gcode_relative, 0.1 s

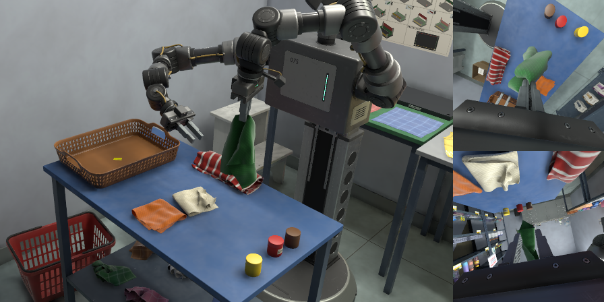R 519 -152 195, 1 93 -38, -100 0 0, 28. L 556 75 362, -7 -11 -99, 96 25 -10, 2. Base. Camera 1591 918 947, -67 -58 -47, -68 73 7

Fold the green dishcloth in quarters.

T1 G91 G1 X5.1 Y10.8 Z-0.4 A1.1 B0.2 C0.5 S28.4
T2 G91 G1 X0.0 Y0.0 Z0.0 A0.0 B0.0 C0.0 S0.0
